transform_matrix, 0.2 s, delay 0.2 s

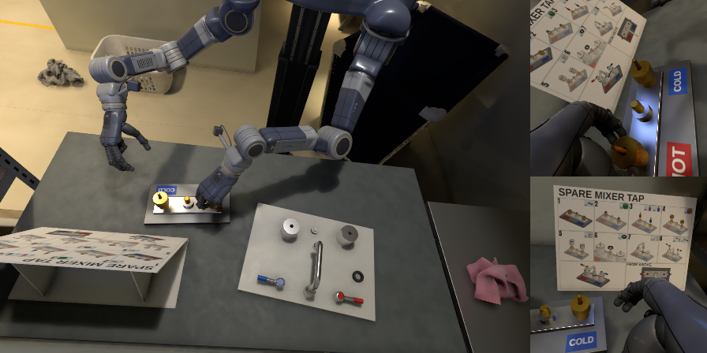R 517 -374 151, 9 50 -86, 98 -17 1, 67, tips 15 6 125, 24 88 126, 6 88 125, -10 41 66, -22 39 60. L 547 -140 82, -1 0 -100, -81 59 1, 40, tips 20 -17 125, 24 -73 126, 5 -72 125, -10 -43 56, -22 -42 51. Base. Camera 884 13 828, -52 -2 -85, -23 96 12
right matrix: 0.147 0.985 0.092 0.517 0.850 -0.173 0.498 -0.374 0.506 0.005 -0.862 0.151; gripper: 0.067; thumb: 0.015 0.006 0.125; index: 0.024 0.088 0.126; middle: 0.006 0.088 0.125; ring: -0.010 0.041 0.066; little: -0.022 0.039 0.060
left matrix: -0.586 -0.810 -0.008 0.547 -0.810 0.586 -0.001 -0.140 0.005 0.006 -1.000 0.082; gripper: 0.040; thumb: 0.020 -0.017 0.125; index: 0.024 -0.073 0.126; middle: 0.005 -0.072 0.125; ring: -0.010 -0.043 0.056; little: -0.022 -0.042 0.051
base: 0.000 0.000 0.000

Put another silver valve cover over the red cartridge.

right matrix: 0.213 0.964 0.156 0.522 0.799 -0.264 0.541 -0.271 0.563 0.009 -0.827 0.157; thumb: 0.015 0.005 0.125; ring: -0.010 0.041 0.065; little: -0.021 0.039 0.059
left matrix: -0.594 -0.801 0.080 0.547 -0.804 0.586 -0.101 -0.139 0.034 -0.124 -0.992 0.108; gripper: 0.067; thumb: 0.015 -0.006 0.125; index: 0.024 -0.088 0.126; middle: 0.006 -0.088 0.125; ring: -0.010 -0.041 0.062; little: -0.022 -0.040 0.056
base: 0.000 0.000 -0.001
